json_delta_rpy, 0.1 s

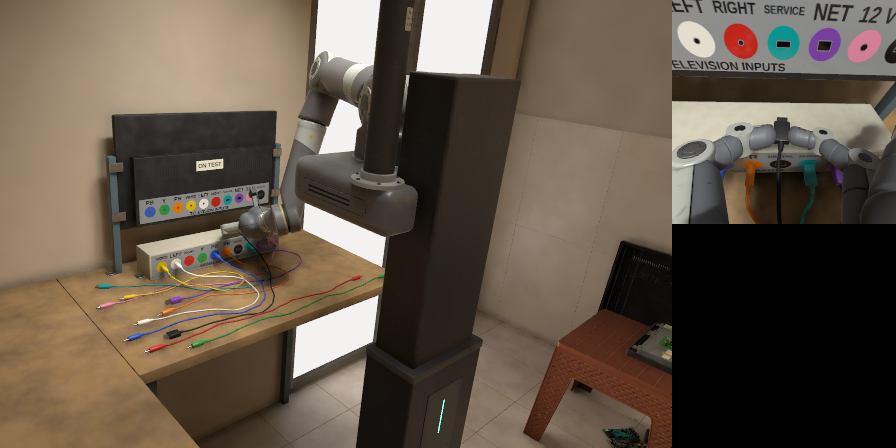R 687 -44 107, 92 -3 -39, -3 -100 0, 12, tips 0 -21 158, 30 126 155, 0 14 161, -30 126 155. Base. Camera -623 775 675, 69 -65 -33, -66 -74 8

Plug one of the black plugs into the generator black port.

{"arm": {"position": {"x": -0.7, "y": 0.2, "z": -3.0}, "grip": 0.00}}
